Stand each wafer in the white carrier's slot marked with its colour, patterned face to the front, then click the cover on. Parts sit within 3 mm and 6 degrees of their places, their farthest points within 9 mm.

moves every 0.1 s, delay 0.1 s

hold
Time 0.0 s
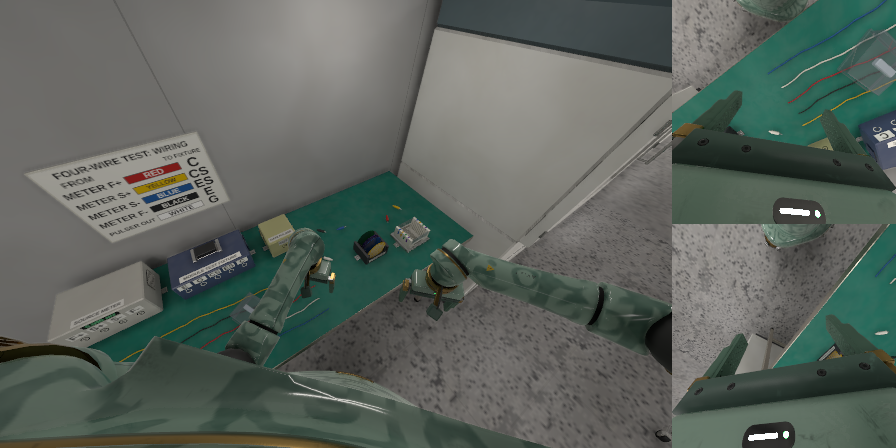C549 R558654310500600500403499522110e610574265 L480667328499600500403499523110e453613262

Le495500502
L500499500e488501506
Le484501508
hold
hold
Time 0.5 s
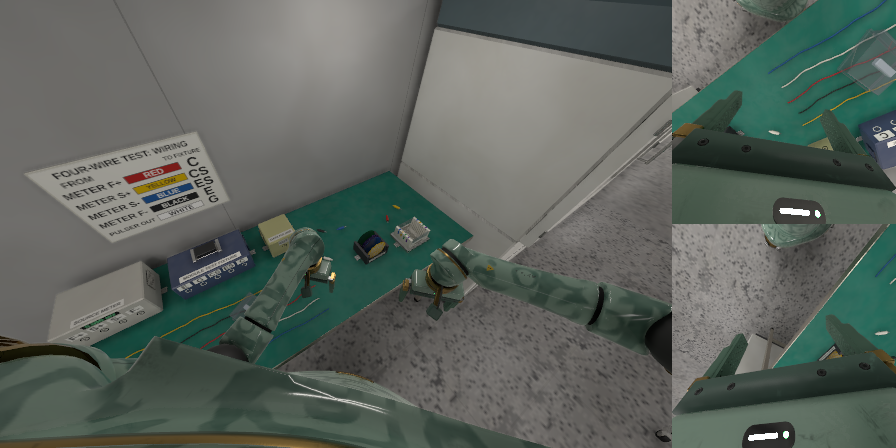C549 R558653310499600500403499522110e610574265 L480666328499600500403499523110e448614264

R500499499
hold
hold
hold
B501499502
B504496507
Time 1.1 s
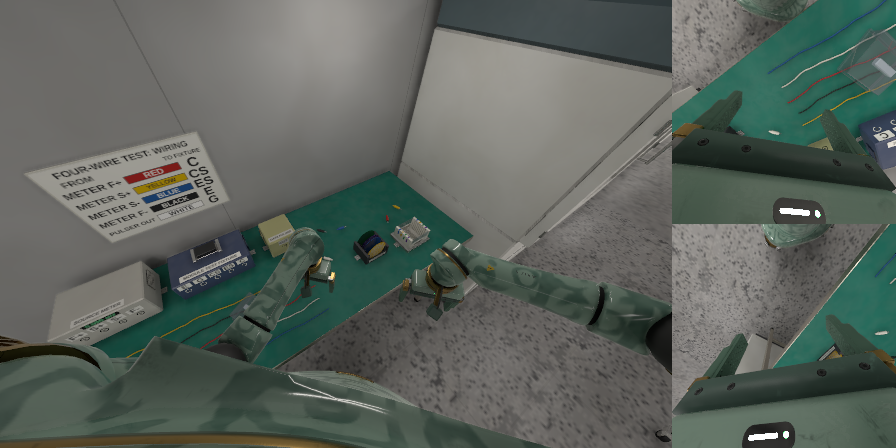C549 R558653310500600500403499522110e610574265 L480666328500600500403500522110e448614264

B508492515
B511489522
B515486529
B518482535
B521479541
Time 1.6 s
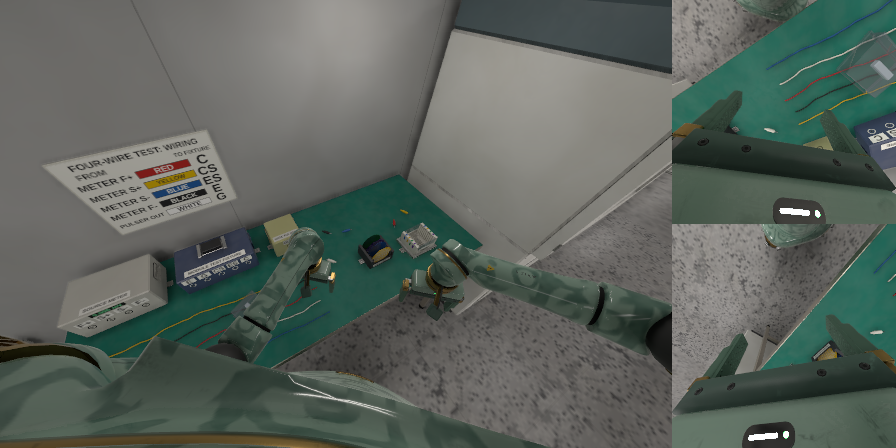C549 R558653310500600500403499522110e610574265 L480666328500600500403500523110e448614264

B524477545
B527475550
B529473554
B531472557
B532470560
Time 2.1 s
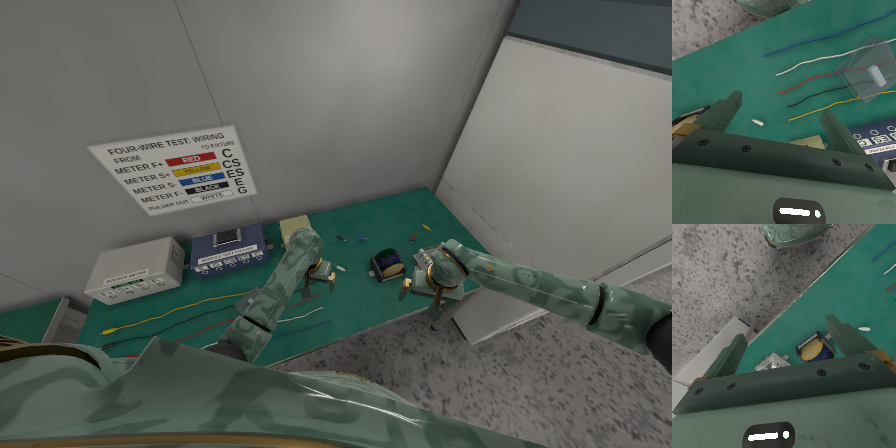C549 R558653310499600500403499522110e610574265 L480666328500600500403500523110e448614264

B533470561
R500500500 B533469562
B533470561
B532470561
B532471559
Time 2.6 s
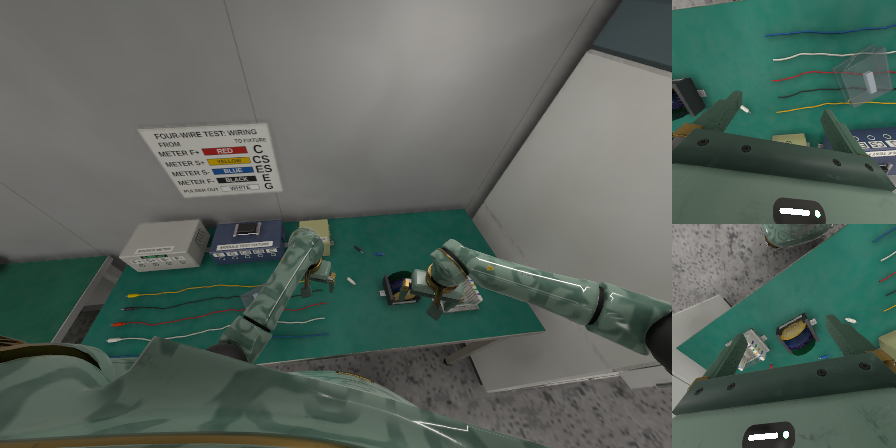C549 R558653310499600500403499522110e609574265 L480666328499600500403499522110e448614264

B530472556
B528474552
B525476547
B522479542
B520481538
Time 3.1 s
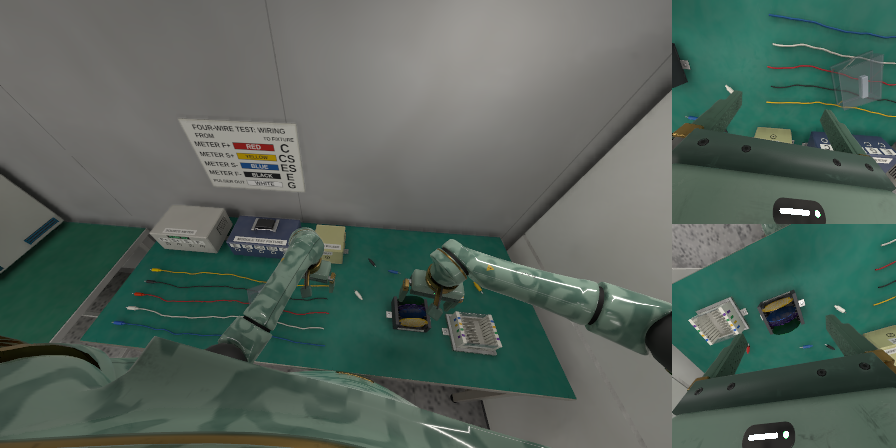C549 R558653310499600500403499522110e609574264 L480666328499600500403499522110e448614264

B517484532
B513487525
B509491518
B506494511
hold
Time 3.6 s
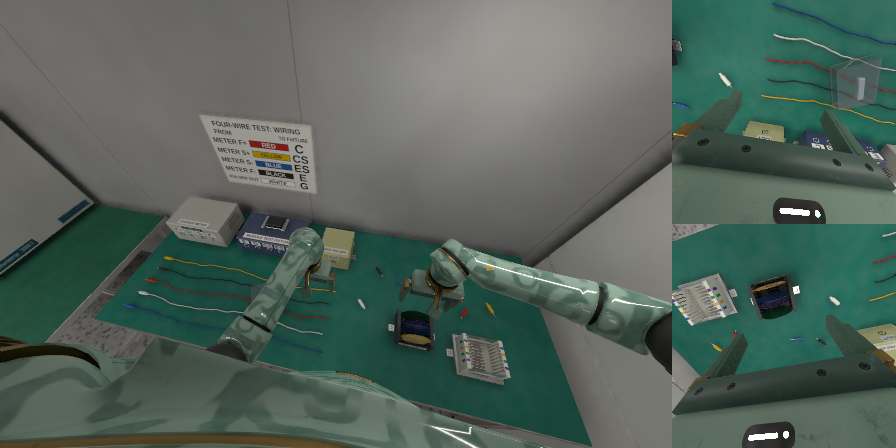C549 R558653310499600500403499522110e609574264 L480666328499600500403499522110e448614264

hold
R500500499500501500460
R500503498500506500460
R502508497500513500460
R503515495500525500460
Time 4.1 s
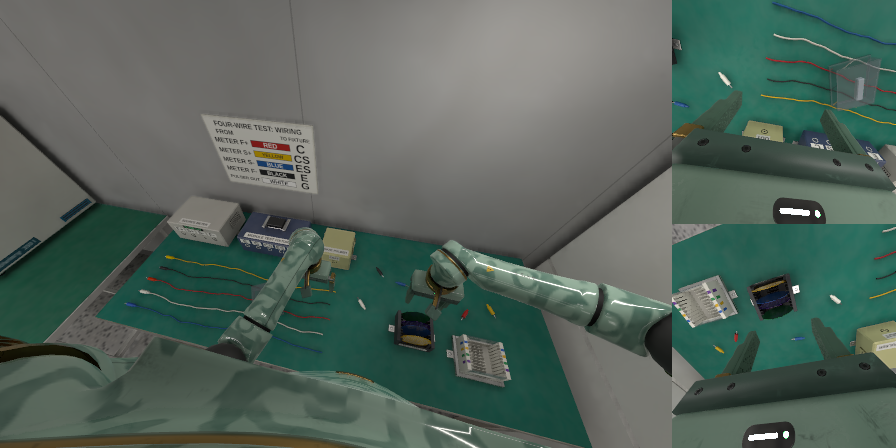C549 R558655310499600500405499531064e610576264 L480666328499600500403500523110e448614264

R505521492500536500460
R505524490500543500475
R506525490500545499500
R506526490501546499500e496517486
R506527490501546500500e497512489
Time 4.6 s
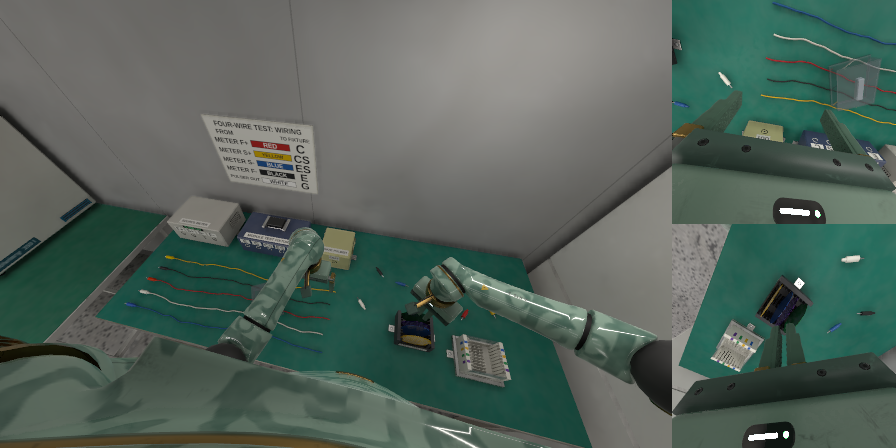C549 R561668305500600500453500588008e607585256 L480666328499600500403499523110e448614264

R506527490501544500500e496511491
R505527491500542500500e494511492
R504527493500533500500e491513493
R503526495501523500500e490511496
R502523497501513499500e492507500
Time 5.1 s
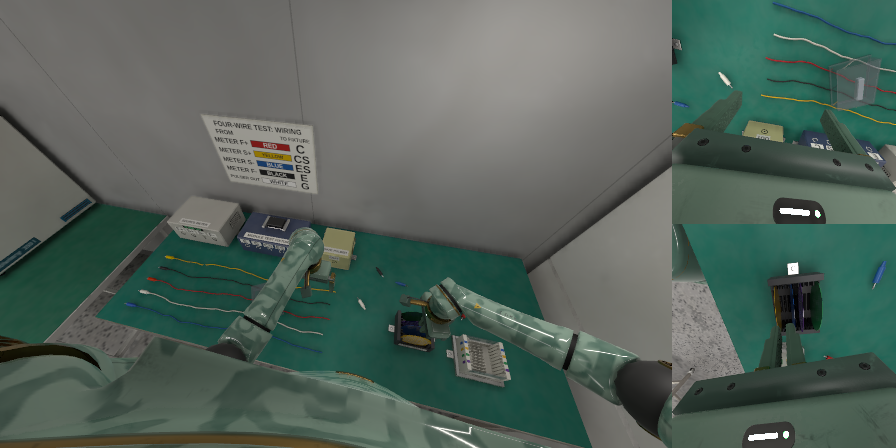C549 R564683301500600500516500599008e604591252 L480667328499600500403499523110e448614264

R501517499500506500500
R500509499
hold
hold
R500499500
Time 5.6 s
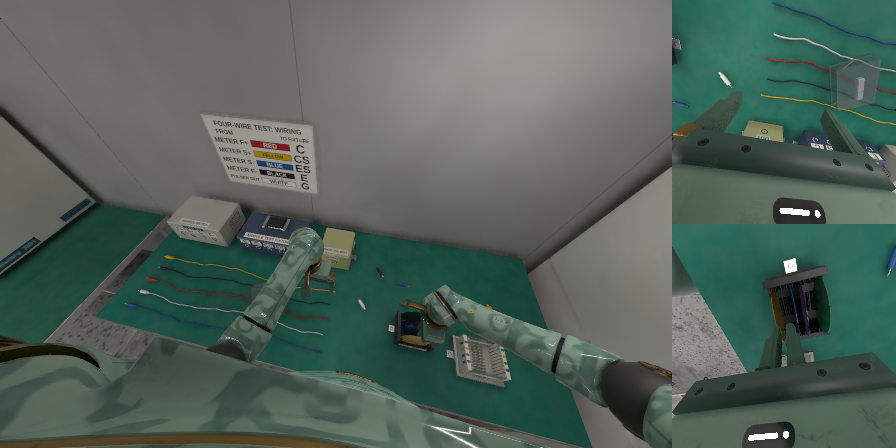C549 R564687301500600500521500598008e602593253 L480666328499600500403500523110e448614264

hold
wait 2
R499501496501500499500
R499503492502500499500
R499507493
R500510497
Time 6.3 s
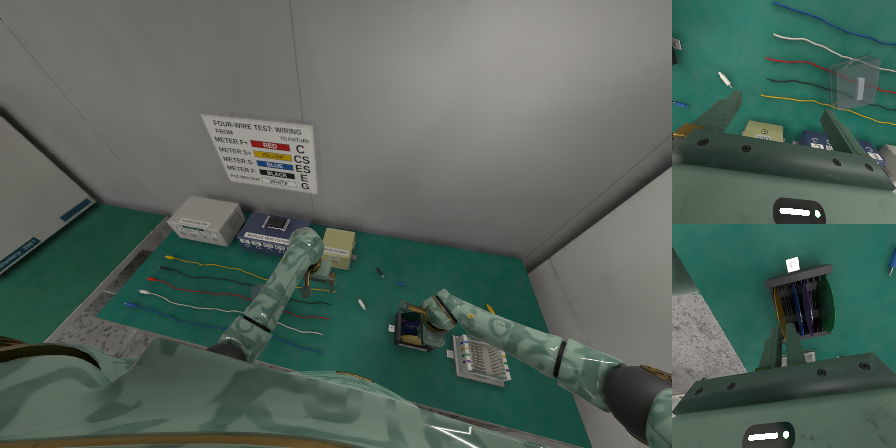C549 R563689299501600502521498598008e602594251 L480666328499600500403500523110e448614264

R499511499
R499511500
R500510500
R501508500
R500504500
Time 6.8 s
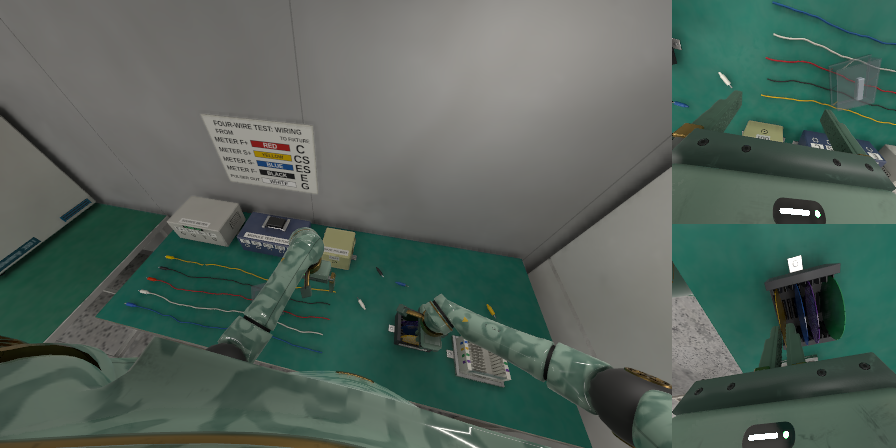C549 R563694299500600501521499598008e599596251 L480666328499600500403500523110e448614264

hold
hold
R500500499500500500492
hold
hold
hold
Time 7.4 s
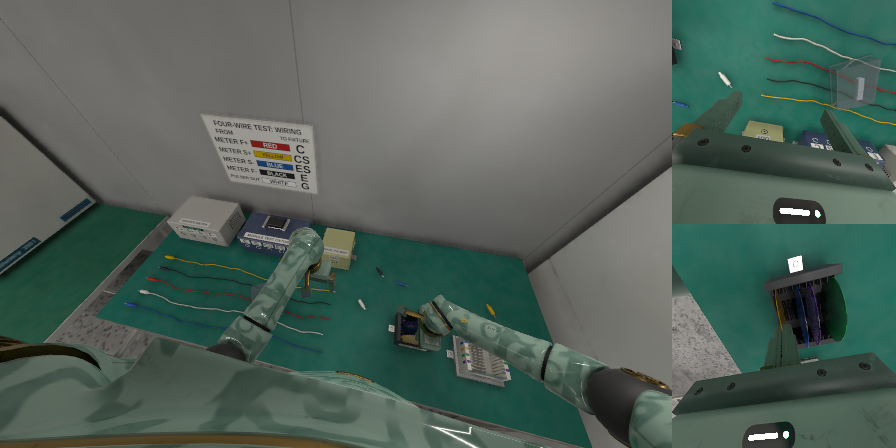C549 R563695299500600502521498598000e598596251 L480666328499600500403500523110e448614264

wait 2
R500493500
R500484500
R500474500
R500465500
R500456500
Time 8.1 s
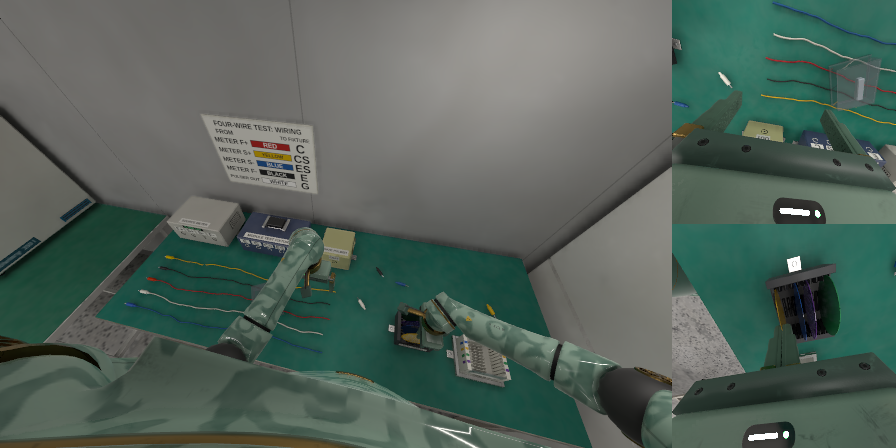C549 R563687298500600502521498598000e604592251 L480666328499600500403500523110e448614264

R503451499
R516455497
R530465494
R542479492
R549491490
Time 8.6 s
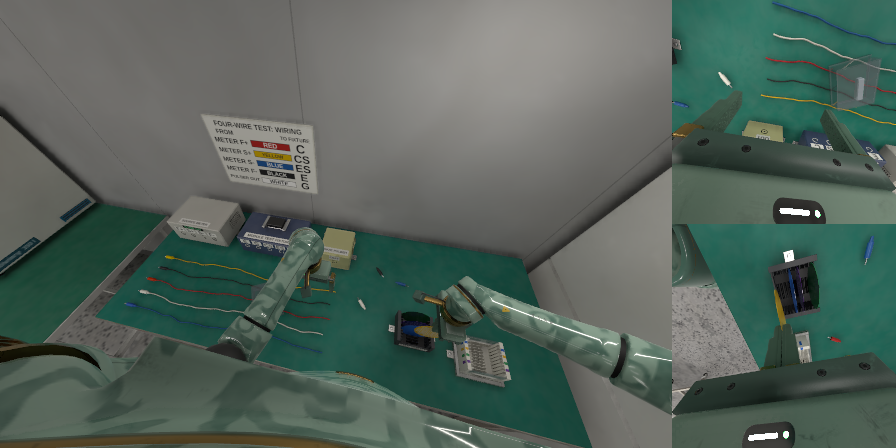C549 R572665297501600502521498598000e619579246 L480666328500600500403500523110e448614264

R553498490500500501500
R553500490
R553499490
R552500490
R547508490
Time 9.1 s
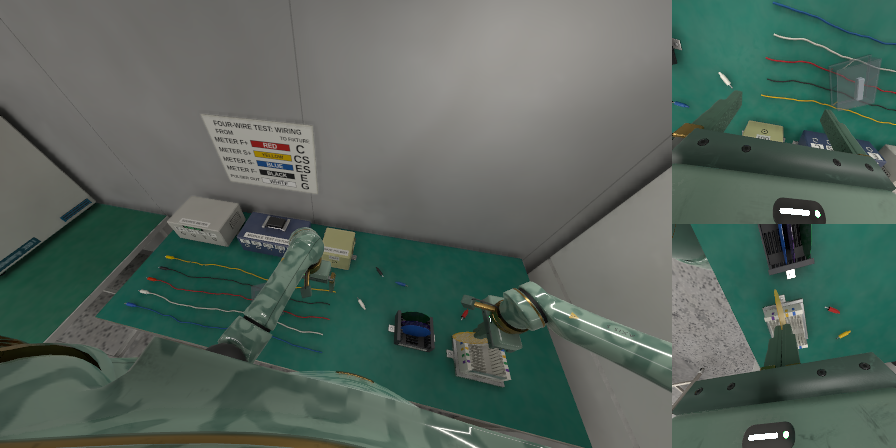C549 R600664292500600502521498598000e627570234 L480666328500600500403500523110e448614264

R540518492
R526529495
R513534498
R504530499
R500521500
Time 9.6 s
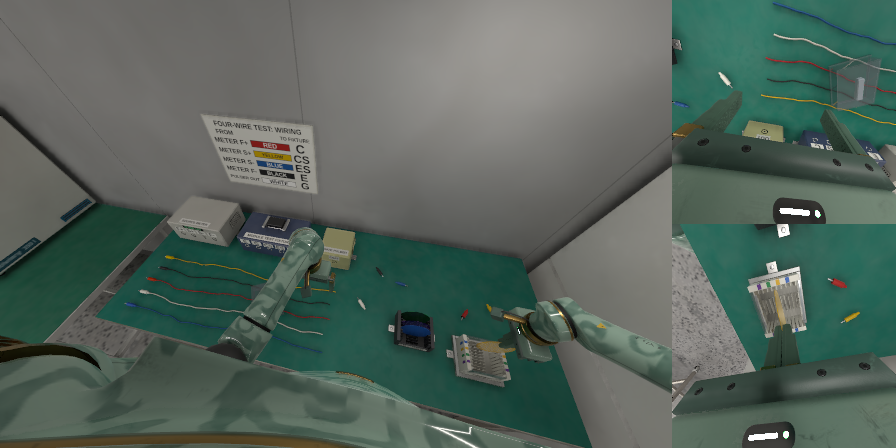C549 R614677289499600502521499598000e625575234 L480666328499600500403499523110e448614264

R499511500
hold
hold
hold
hold
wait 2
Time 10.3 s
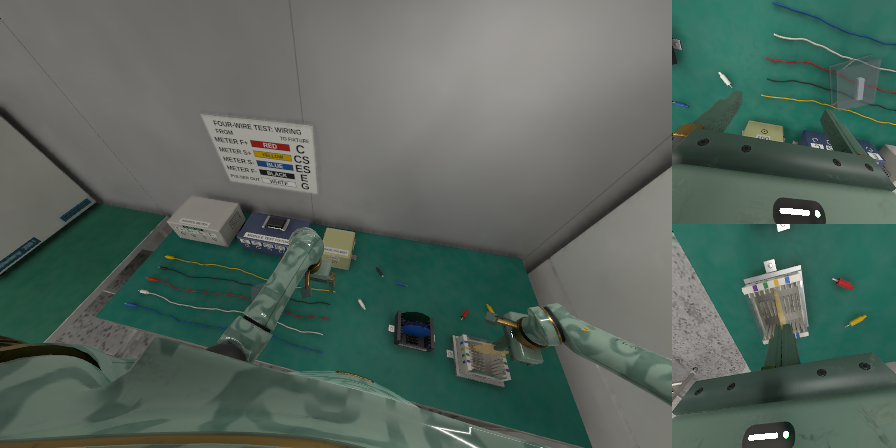C549 R614681289500600502521498598000e623577235 L480666328499600500403499523110e448614264

R500499500
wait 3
R500505500
R501511500
R501515499499500500500
R501516499
R500516499
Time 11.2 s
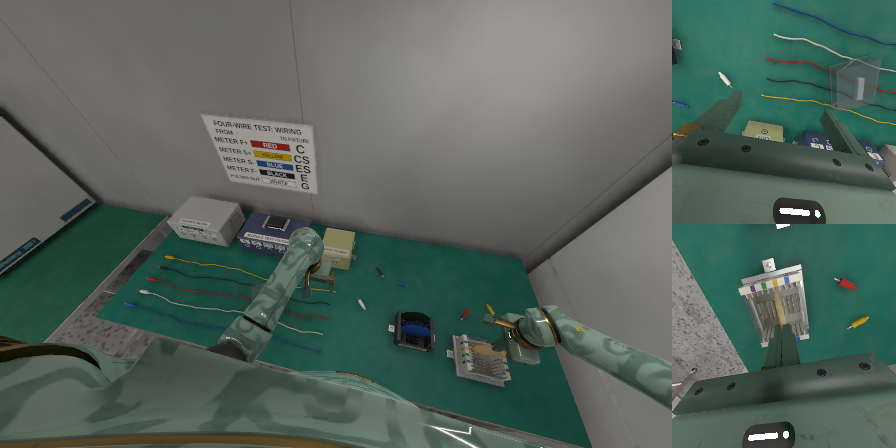C549 R615686289499600501521499598000e620581237 L480666328499600500403499523110e448614264

R500515499
R500512500
R499510500
hold
hold
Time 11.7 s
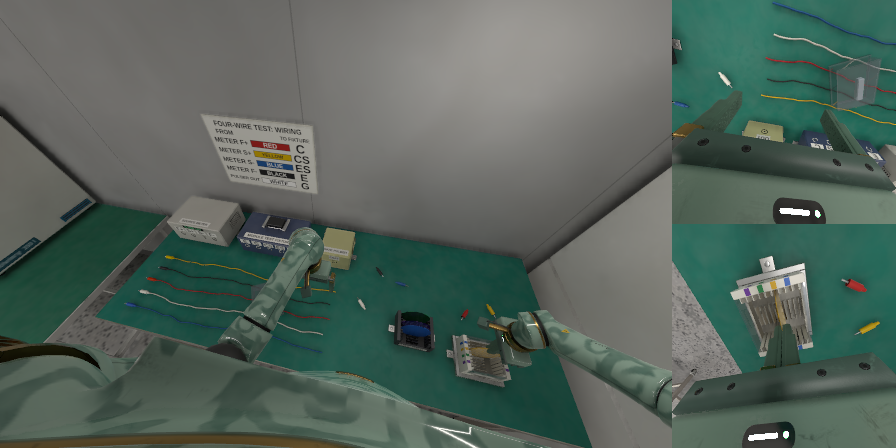C549 R615693289499600501521499598000e617585239 L480666328499600500403499523110e448614264

hold
R500500500500500500510
R500500500500500500509
hold
hold
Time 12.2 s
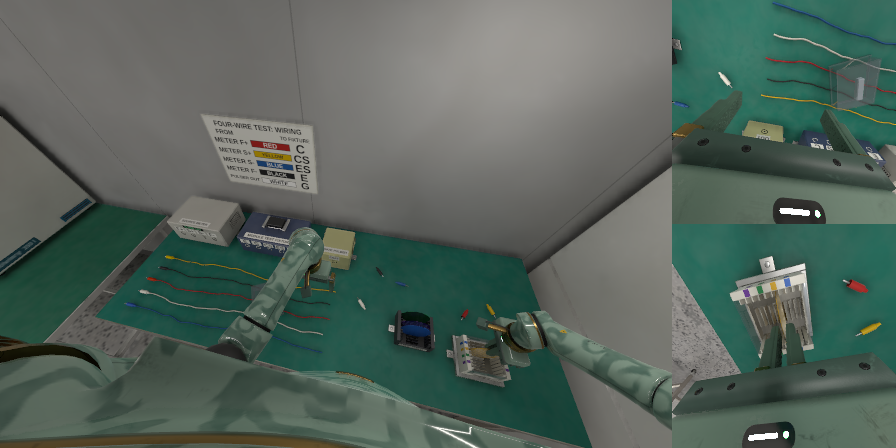C549 R615693289499600501521499598008e617585239 L480666328499600500403499523110e448614264

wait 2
R500492499
R499483500
R496473501
R489467503
R474475508
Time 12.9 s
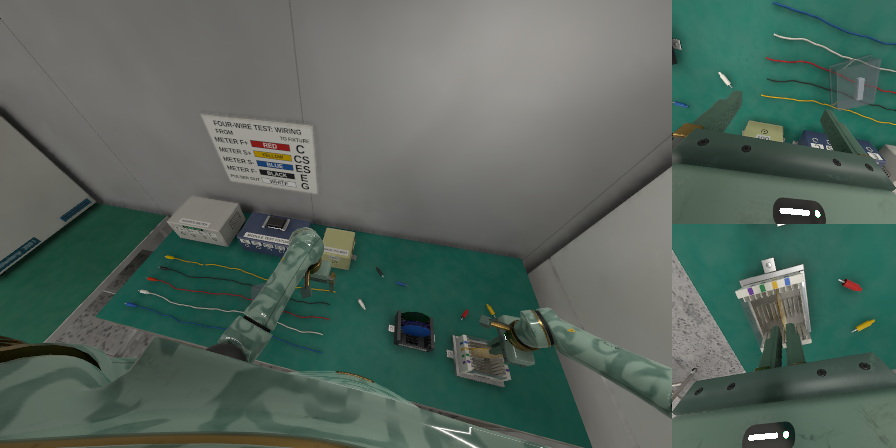C549 R614685289500600501521499598008e622578237 L480666328499600500403499523110e448614264

R459487514500501500500
R450495517
R448498517
R448500517
R449501516
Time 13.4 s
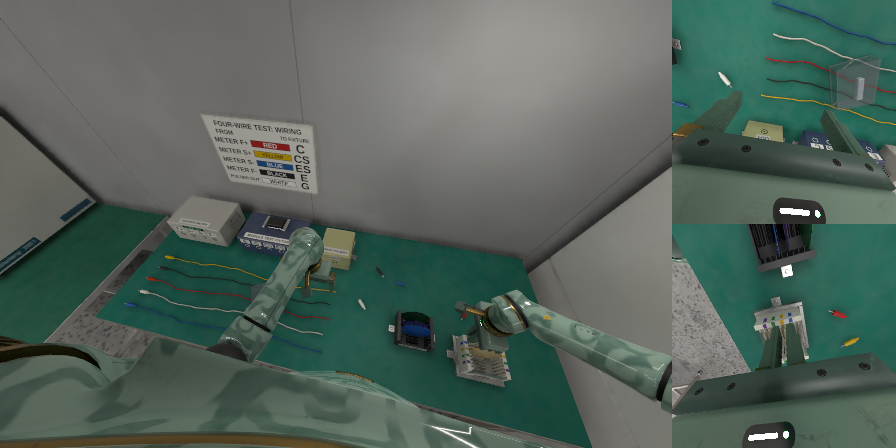C549 R591680297500600501522499598008e617582245 L480666328499600500403499523110e448614264

R449500516
R451501516
R461507513
R472514509
R485517504
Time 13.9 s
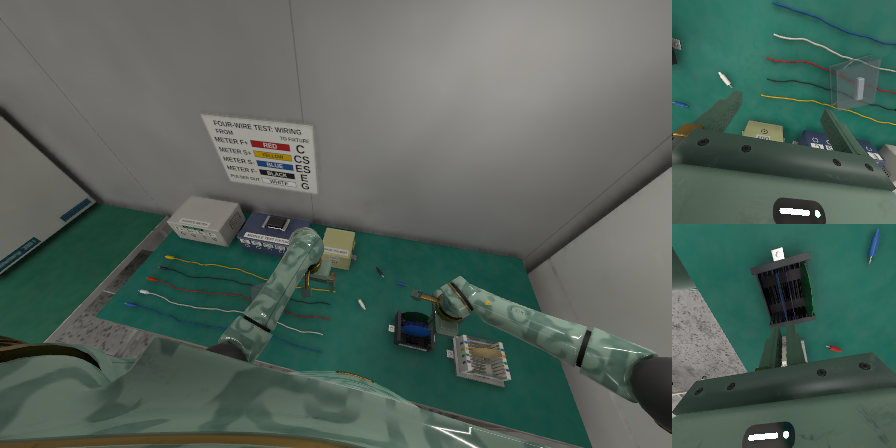C549 R568682304500600501522499598008e604589255 L480666328499600500403499523110e448614264

R494516501
R499510500
hold
hold
hold
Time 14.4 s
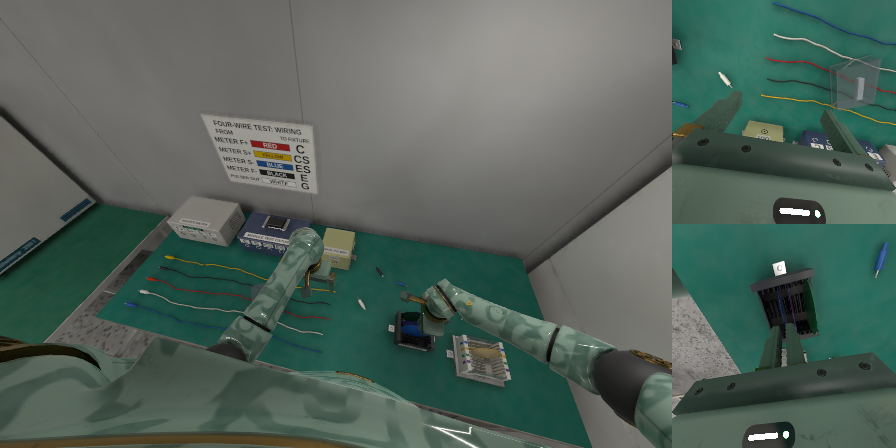C549 R565687305500600501522499598008e601592256 L480666328499600500403500523110e448614264

hold
R500505500
R500510500
R500512500501499500500
R500512499
R500511499
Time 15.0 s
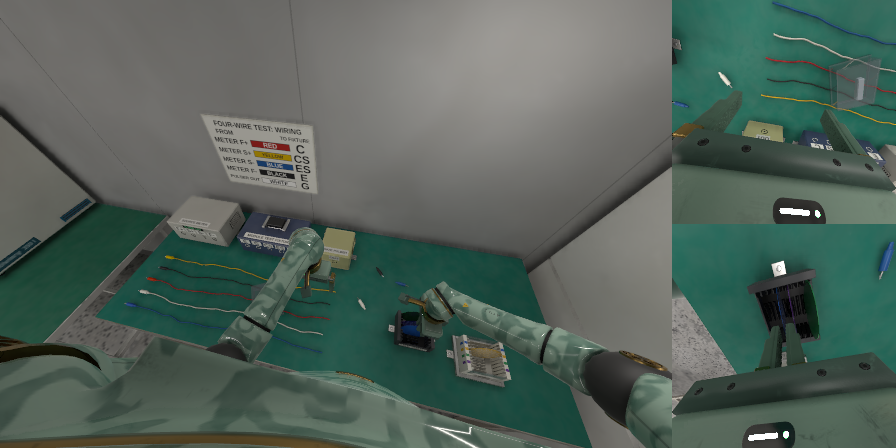C549 R565692305500600502521498598008e598594256 L480666328499600500403500523110e448614264

R500510499
hold
R500502500
hold
R499500500500500500492
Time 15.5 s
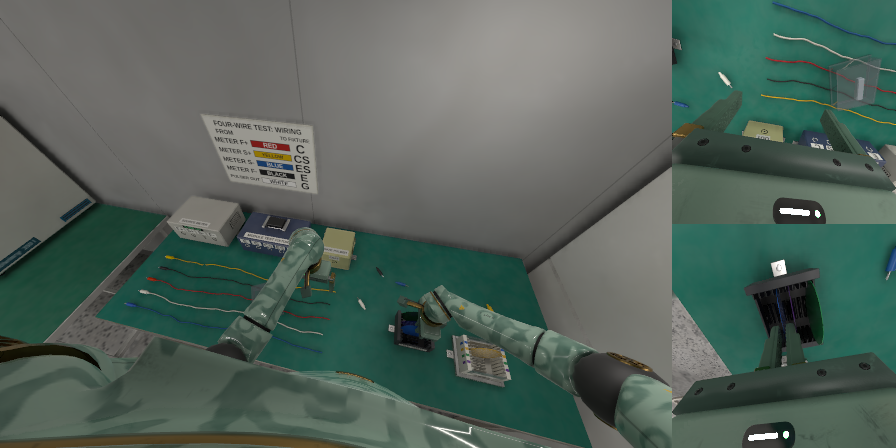C549 R565695305500600502521498598008e596595256 L480666328499600500403500523110e448614264

hold
hold
R500499500
hold
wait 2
R500492500
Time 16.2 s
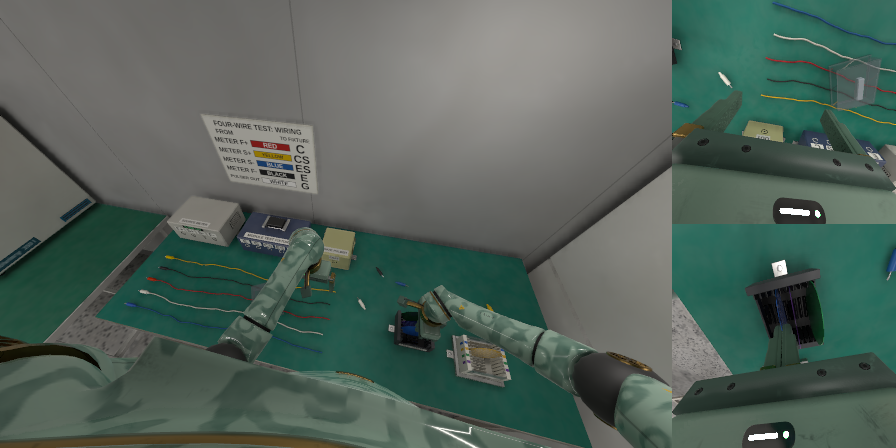C549 R565695305500600501521499598000e596595256 L480666328499600500403500523110e448614264

R500482500
R500471500e517489497
R501462500500501500500
R502453499500504500500
R505449499500510500500
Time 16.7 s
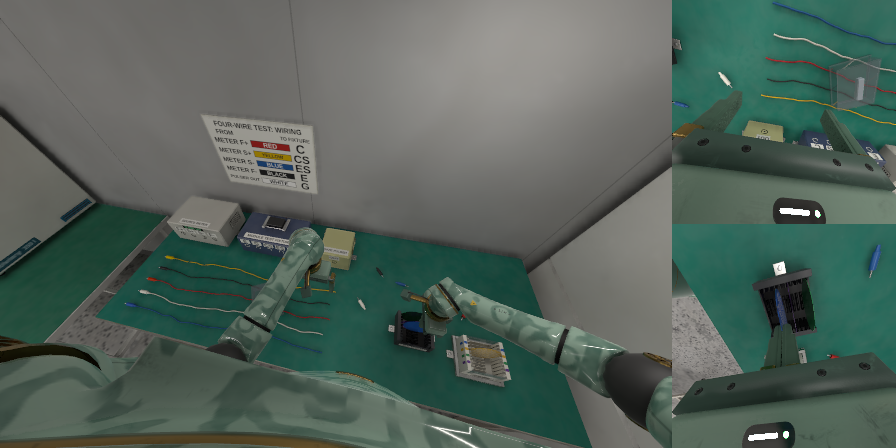C549 R565678305500600502524498597000e606588255 L480667328499600500403499523110e448614264

R514458496499525501500
R523471494499541501500
R528484493499550501500
R529494493500551501500
R529498493500551500500
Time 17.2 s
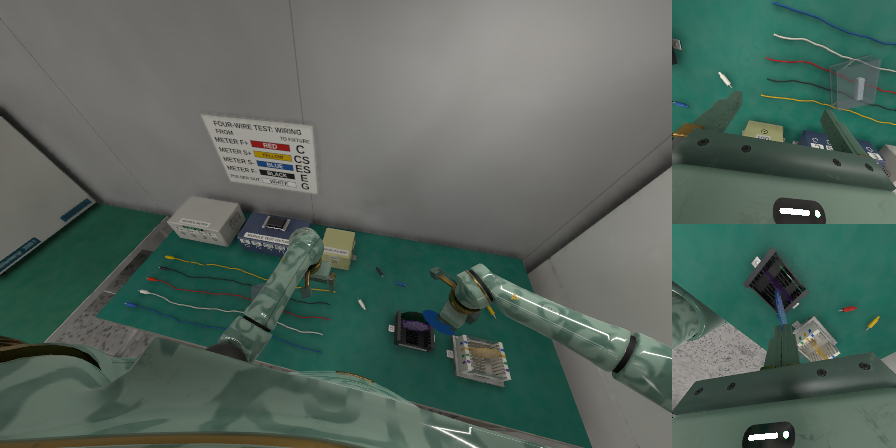C549 R576665303499600502581500559000e615583246 L480667328499600500403500523110e448614264

R528499493500551500500
R528500493500551500500
R528500493500550501500
R529500493500551501500e503505480
R529500493500551500500e502505481
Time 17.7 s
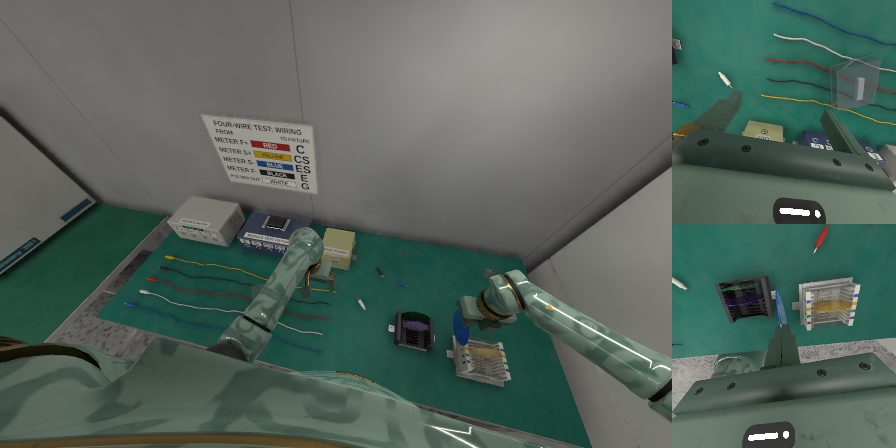C549 R592664299499600502595501470000e619584235 L480666328499600500403500523110e448614264

R528500492499551500500e501504483
R528499493500550500500
R528500493500550500500e503499487
R529502493500551500500e504497490
R528507494500550500500
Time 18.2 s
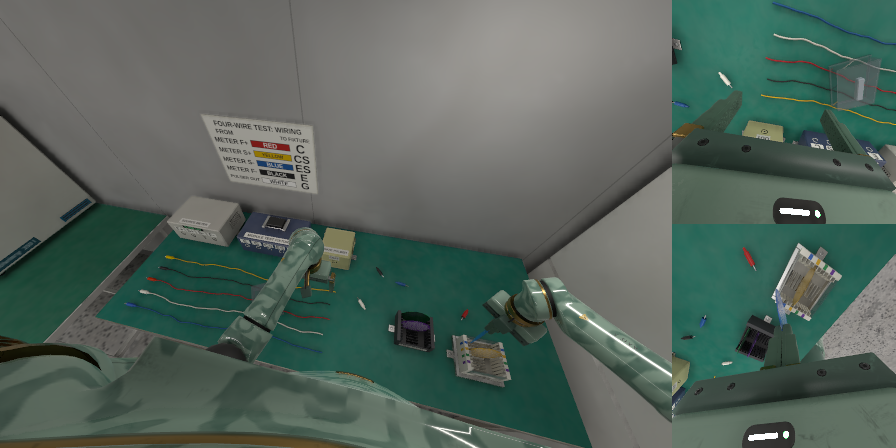C549 R607665295500600501533502406000e620585228 L480666328499600500403500523110e448614264

R526515494500547500500
R519526495500535500500e491511500
R512534497500521500500e489512506
R505531499500510500500
R501523499
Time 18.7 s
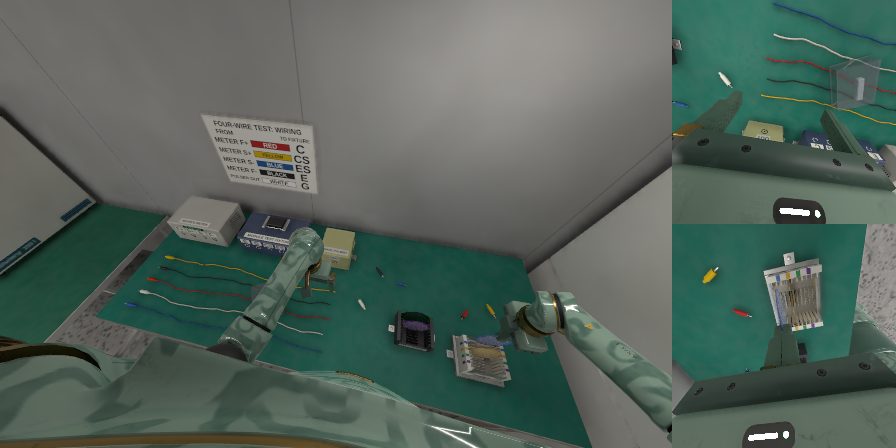C549 R616678293499600501479501402000e615590228 L480666328499600500403499523110e448614264

R500512500
hold
hold
hold
hold
R500506499
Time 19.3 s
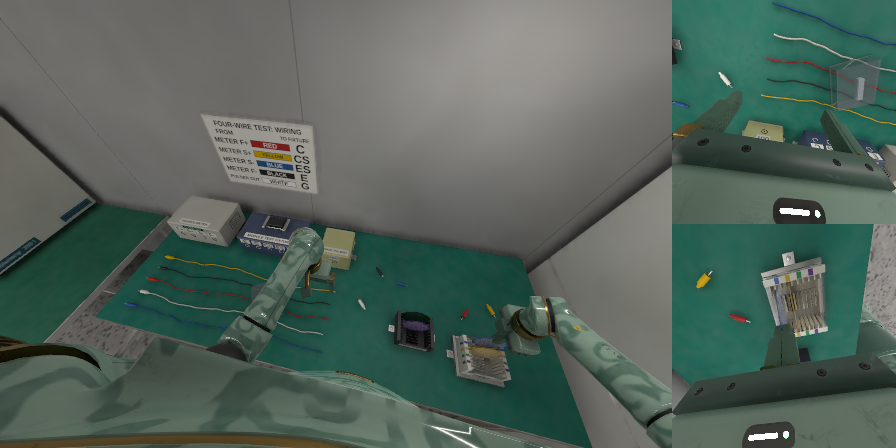C549 R616681293499600501479501402000e613592229 L480666328499600500403499523110e448614264

R500512499
R500515500
R500515501
R500515500
R500515499
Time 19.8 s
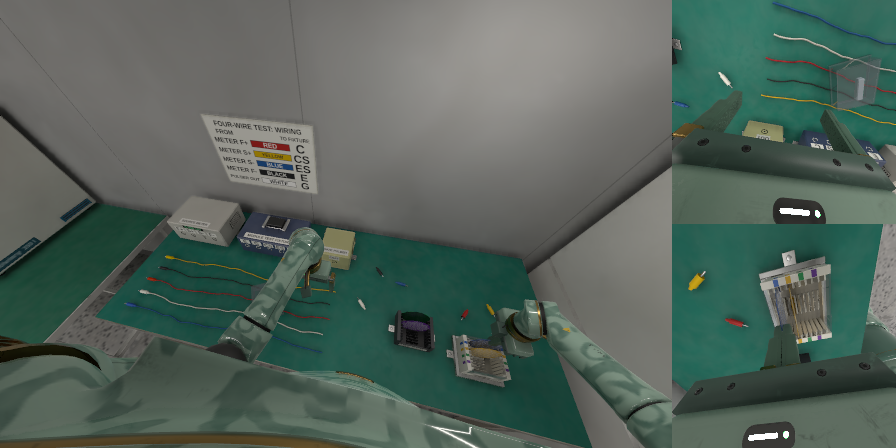C549 R616689293499600501479501402000e609595232 L480666328499600500403499523110e448614264

R499513499
R500510500
R500505500
hold
hold
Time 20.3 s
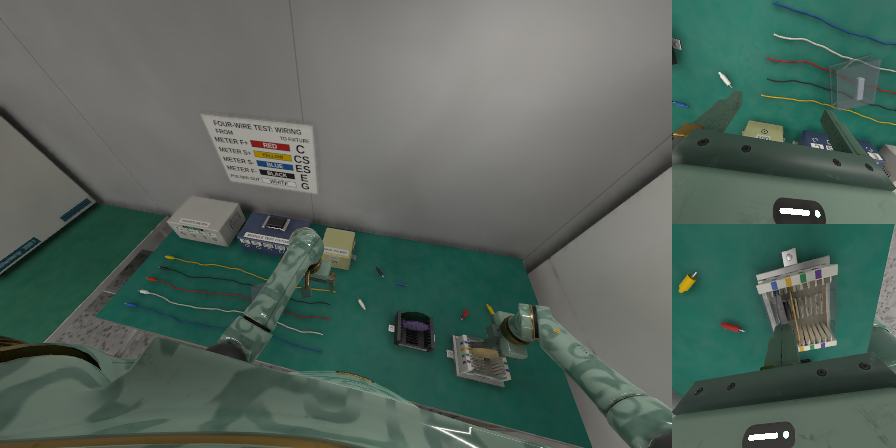C549 R616694293499600501479501402000e607597234 L480666328499600500403500523110e448614264

R500499500500499500510
R500499500500499500509
hold
hold
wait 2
R500493499
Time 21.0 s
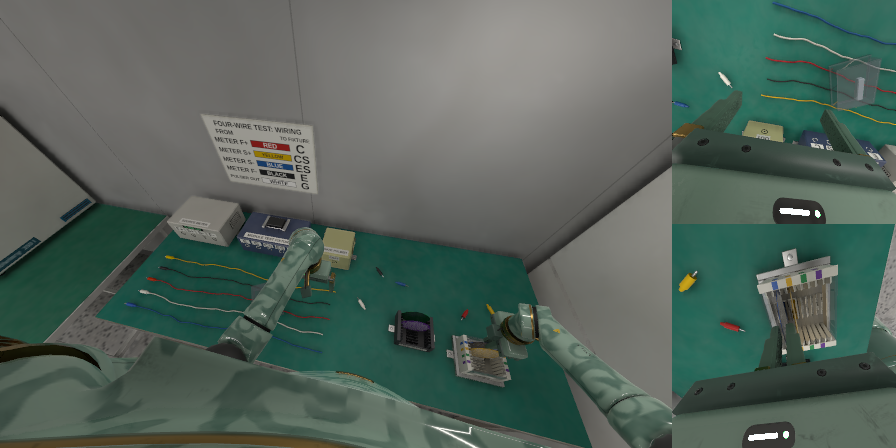C549 R616693293499600501479501402008e607597234 L480666328499600500403499523110e448614264

R499484500
R496473501
R489467503
R473474508e512488500
R458486513e503494512
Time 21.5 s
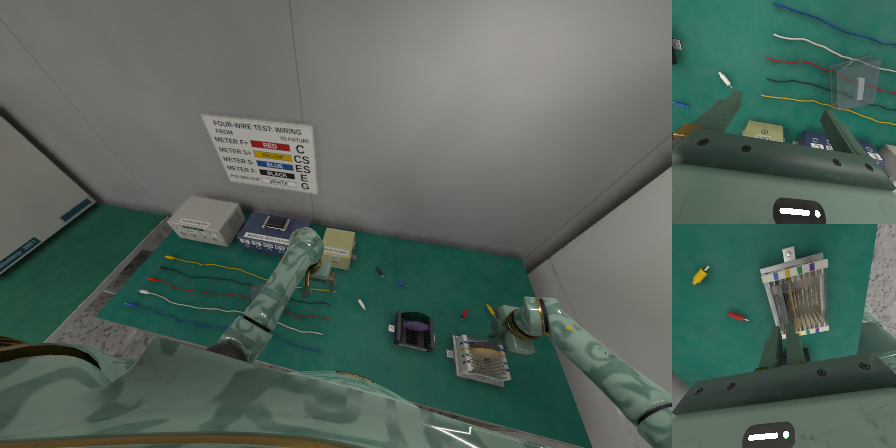C549 R611681295500600501479501402008e613592231 L480666328499600500403499523110e448614264

R450495516e495499520
R449499517500501500500e491502524
R449500517e490501528
R449500517e488499531
R450499517e485500531
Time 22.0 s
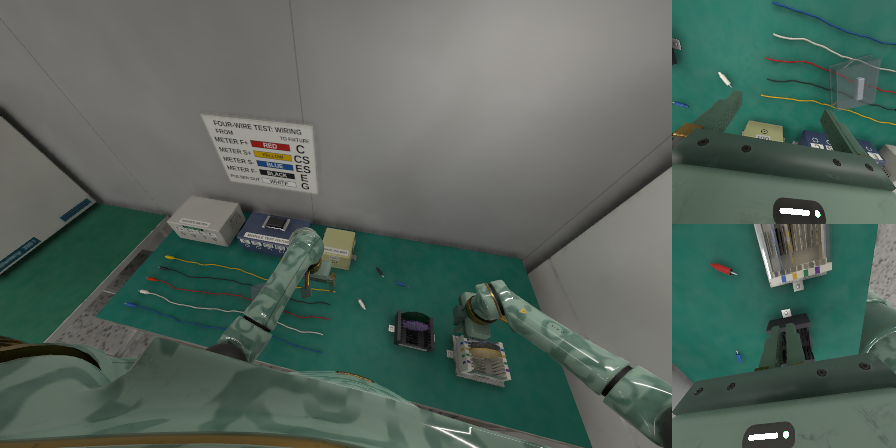C549 R584680304500600501479501402008e609591244 L480666328499600500403499522110e448614264

R452501516e482500531
R460507512e481500528
R471513509e480503521
R484516505
R494515502
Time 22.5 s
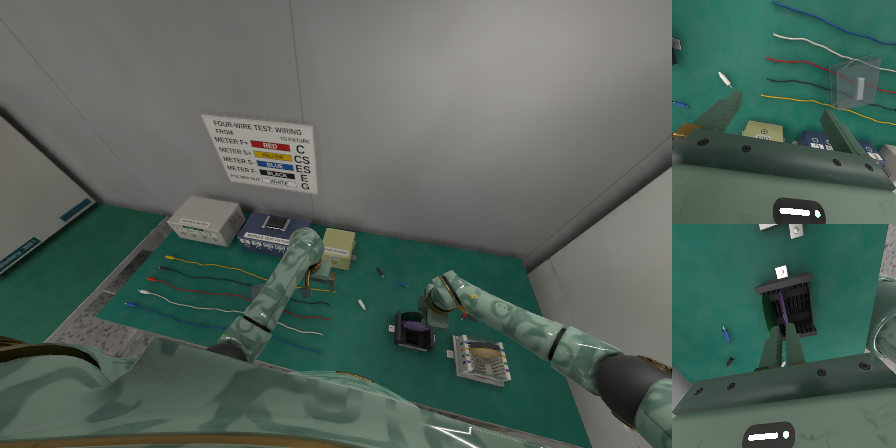C549 R566685310500600501479501402008e599593256 L480667328499600500403499523110e448614264

R499510500
R500504499
hold
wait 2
R500504499
R499509499
